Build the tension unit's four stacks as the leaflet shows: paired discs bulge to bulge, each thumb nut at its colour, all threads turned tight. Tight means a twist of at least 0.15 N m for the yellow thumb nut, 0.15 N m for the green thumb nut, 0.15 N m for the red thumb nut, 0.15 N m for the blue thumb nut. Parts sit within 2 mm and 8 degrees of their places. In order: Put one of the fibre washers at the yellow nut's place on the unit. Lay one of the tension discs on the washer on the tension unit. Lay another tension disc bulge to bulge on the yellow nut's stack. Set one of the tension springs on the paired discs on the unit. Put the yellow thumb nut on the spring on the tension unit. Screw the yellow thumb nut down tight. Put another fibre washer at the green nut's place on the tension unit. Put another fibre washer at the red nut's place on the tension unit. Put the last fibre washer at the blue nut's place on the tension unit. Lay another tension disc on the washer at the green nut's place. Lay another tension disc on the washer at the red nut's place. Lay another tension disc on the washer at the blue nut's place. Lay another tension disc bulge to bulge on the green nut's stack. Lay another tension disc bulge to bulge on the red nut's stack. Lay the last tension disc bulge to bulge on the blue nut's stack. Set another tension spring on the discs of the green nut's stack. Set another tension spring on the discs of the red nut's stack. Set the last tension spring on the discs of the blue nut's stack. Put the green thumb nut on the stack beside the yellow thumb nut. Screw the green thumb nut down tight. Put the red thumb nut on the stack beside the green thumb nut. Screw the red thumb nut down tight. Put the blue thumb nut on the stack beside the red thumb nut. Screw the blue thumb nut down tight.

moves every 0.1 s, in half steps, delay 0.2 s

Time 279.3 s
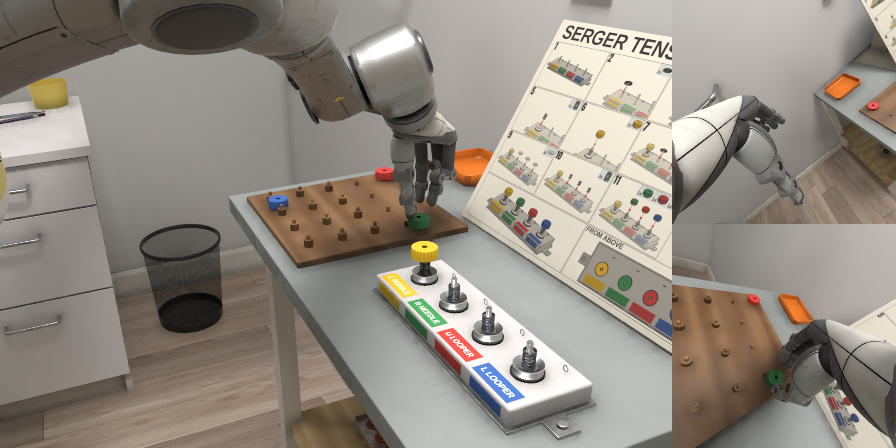C524 R526586462500600500550500586035t514525634i525577635m506576635r489544571e478502365 L477532562500600500403500476104t509510633i525388635m506387635r489387631e390528600

R498508496
R500516494
R500522494498500500500
R500520498
R498518498
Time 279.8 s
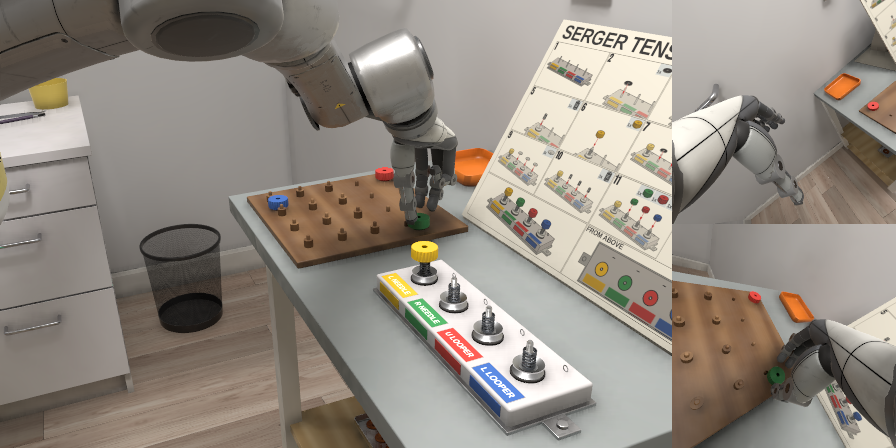C524 R526588461500600500550500586035t514525634i525577635m506576635r489544571e479503364 L477532562500600500403500476104t509510633i525388635m506387635r489387631e390528600

R498514498
hold
hold
hold
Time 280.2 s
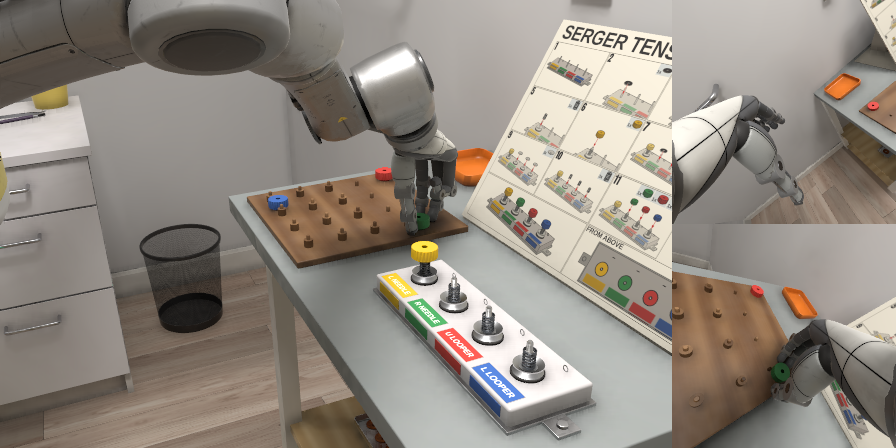C524 R526592461500600499550501586035t514525634i525577635m506576635r489544571e480506365 L477532562500600500403500476104t509510633i525388635m506387635r489387631e390528600

Rt500503500i500498500m500497500
R496498500t501504500i500496500m500495500
Rt501504500
Rt501504500i500496500m500495500
Ri500496500m500495500
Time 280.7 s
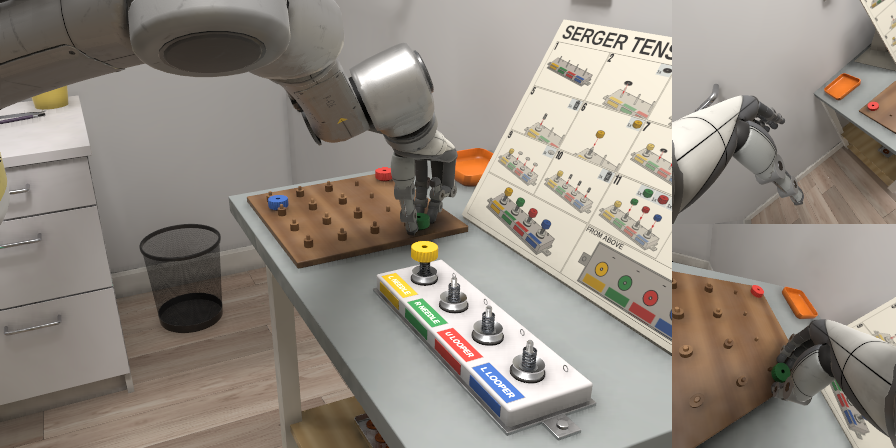C524 R526592461500600500550500586029t515528634i525574635m506573635r489544571e480506365 L477532562500600500403500476104t509510633i525388635m506387635r489387631e390528600

Rt500503500i500496500m500495500
Rt500498500i500496500m500501500
Ri500496500
Ri500496500
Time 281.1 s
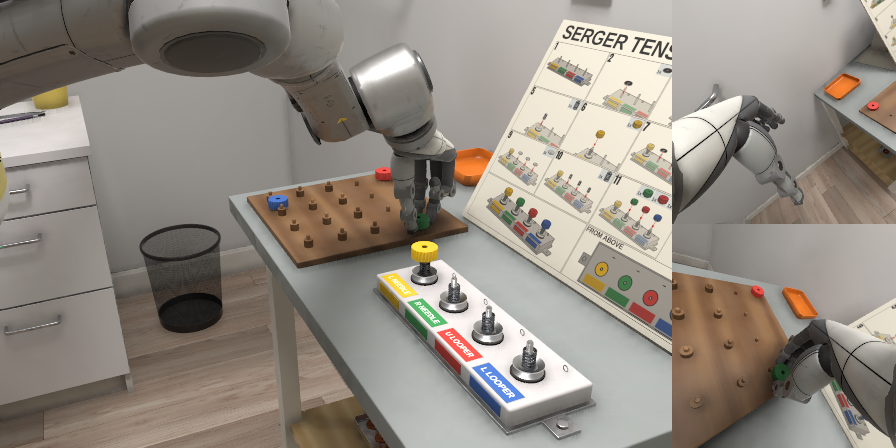C524 R526592461500600500550500586023t515530634i525569635m506569636r489544571e480506365 L477532562500600500403500476104t509510633i525388635m506387635r489387631e390528600

Rt500505499i500500499m500497499
Rt501508499m500495499r500500497
R498492498t501507499m500496499e500492506
R498484498t500505499i499498500r500500497e498486506
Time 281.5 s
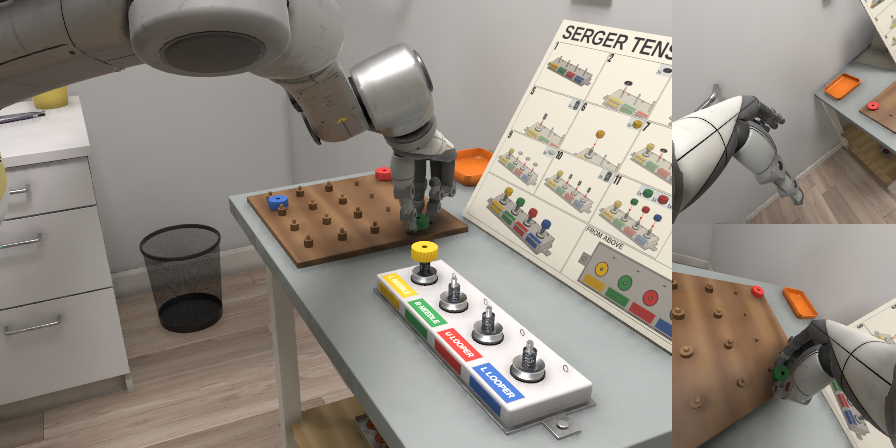C524 R526592461500600500550501586023t515529634i526568635m506569635r489544571e480506365 L477532562500600500403500476104t509510633i525388635m506387635r489387631e390528600

R498474498t500506499i499496500m500496499r500500497e496484504
R498468496500498498500t500507498m500495498r500500497e494480502
R499460480500490498500t500507498r500500497
R500454460500480500500t500508498i500496499m500495498r500501497
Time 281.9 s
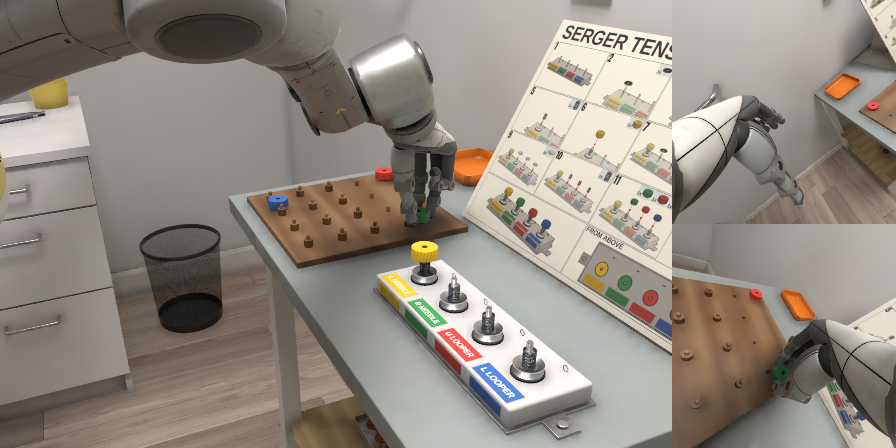C524 R526588461500600500550500586022t515530634i525568635m507569635r489544567e479504365 L477532562500600500403500476104t509510633i525388635m506387635r489387631e390528600

R503454430500468502500t500509498r500501497
R504458406500460500500t500510498m500495498r500501497
R505466384500452500500t500511498i499495499m500494498
R504472370498446502500t500511498r500501498
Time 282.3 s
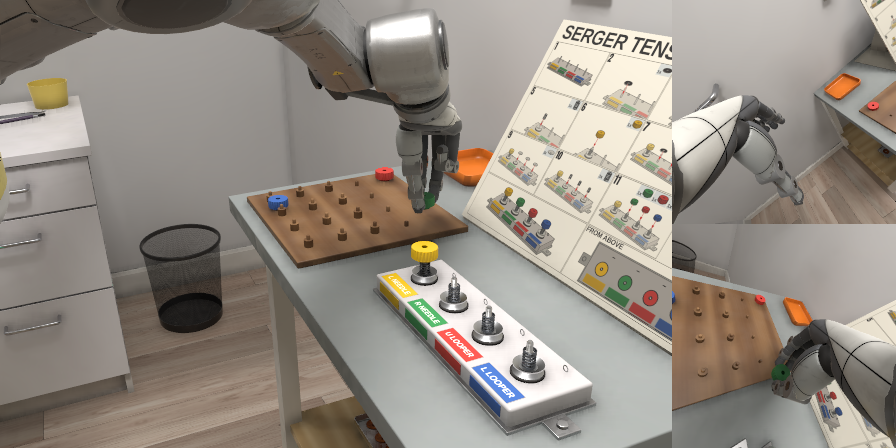C524 R527581454501600500539500592021t515530634i526567635m507568635r489545563e475498360 L477532563500600500403500476104t509510633i525388635m506387635r489387631e390528600

R506480366498444502500t500511497i499495498
R504488370500446502500t500511497r500501499e484542455
R505494380500452502500t500511497e491530472
R503498396498458504500t500511498e495522486
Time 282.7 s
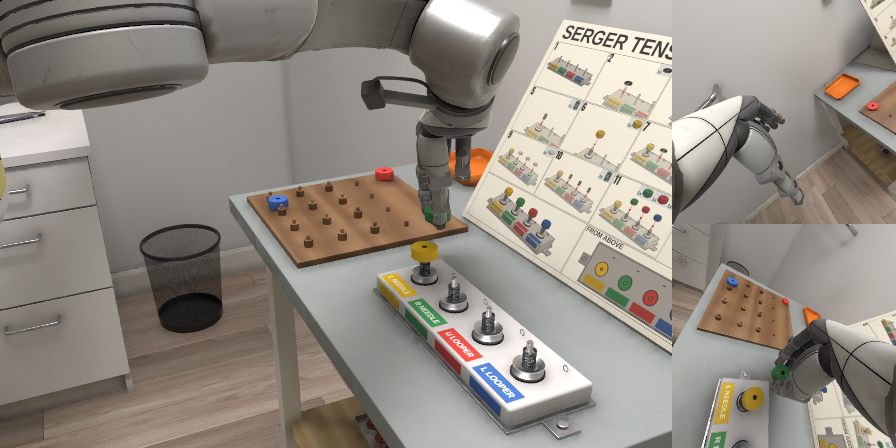C524 R528575426502600500500500600021t515531634i525567635m507568635r489546560e469507343 L477531562500600500403500476104t509510633i525388635m506387635r489387631e390528600

R502504418498466502500t500511498e502516496
R503510438498474502500t500511497e506518502
R500516464498484502500t500511497
R499518484496492502500t500511497
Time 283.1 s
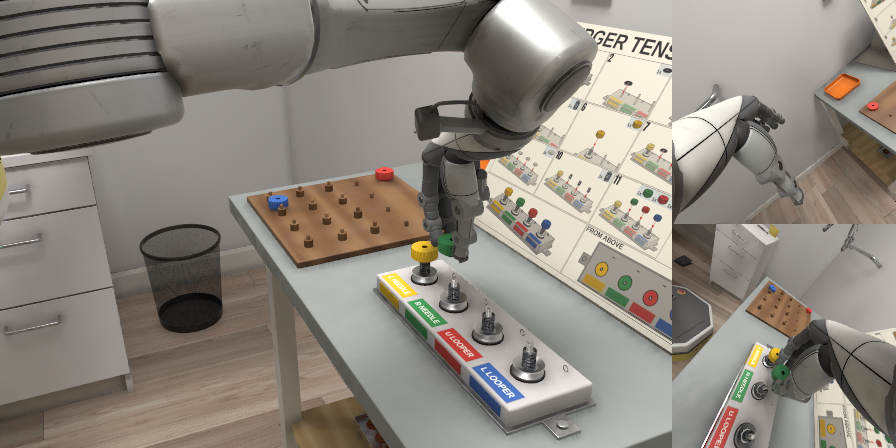C524 R529575407501600501472499596021t515530634i525567635m507568635r489546560e466511337 L477531562500600500403500476104t509510633i525388635m506387635r489387631e390528600

R498512498t500511497
Rt500511497i499496499
R498500500t500511497
Rt500511497
